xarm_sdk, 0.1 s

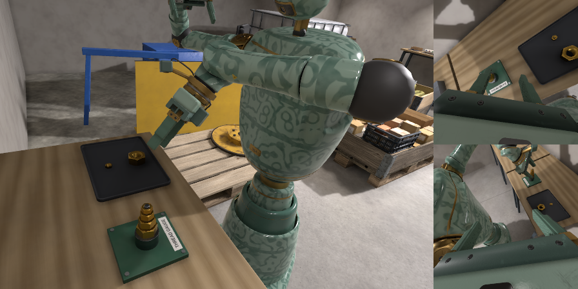R 301 -239 389, 13 77 -62, 98 -20 -4, 110. L 560 105 181, 61 -4 -79, -61 -66 -44, 60. Camera 763 568 476, -53 -69 -50, -83 54 13
right.set_servo_cartesian([301.1, -239.4, 388.7, -176.0, -51.5, 75.3])
right.set_gripper_position(850)
left.set_servo_cartesian([560.1, 104.9, 180.7, -150.8, -25.3, -56.0])
left.set_gripper_position(465)

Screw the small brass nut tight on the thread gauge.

right.set_servo_cartesian([301.1, -239.5, 388.7, -176.1, -51.5, 75.3])
left.set_servo_cartesian([555.8, 97.8, 182.8, -151.2, -29.2, -51.7])
